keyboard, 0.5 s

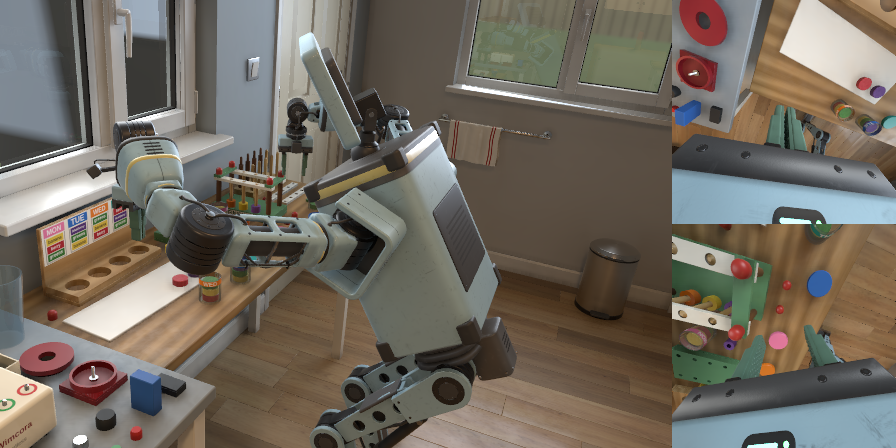R -86 644 1939, 0 100 1, 99 0 16, 55. L -374 559 1181, 0 100 -1, 22 1 97, 3. Base. Camera 832, 3 39 92, 100 -9 0

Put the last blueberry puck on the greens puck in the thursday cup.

R> a57 f12 s103 L> z4
